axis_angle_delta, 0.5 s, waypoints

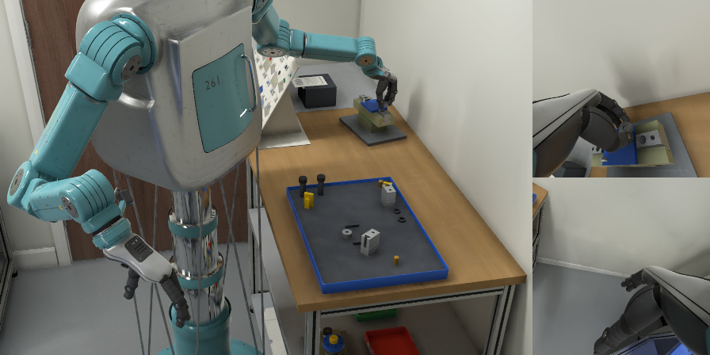R 287 -482 1094, 0 0 -100, 100 0 0, 96, tips 15 -12 123, 21 106 124, 4 106 125. L 212 739 956, -1 0 -100, -22 -98 0, 16, tips 16 -33 124, 24 -63 125, 6 -63 125. Base. Camera 910 -1150 1888, -44 73 -52, 86 51 -1

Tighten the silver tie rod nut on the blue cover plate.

right position: 0.0 0.0 -0.1; rotation: -0.11 0.98 -0.16 0.1
left position: 0.0 0.0 0.0; rotation: -0.01 -0.02 -1.00 42.2; gripper: 0.1; thumb: 0.1 -2.0 -0.8; index: -0.2 1.1 -0.4; middle: -0.1 1.0 -0.4
base: 0.0 0.0 0.0
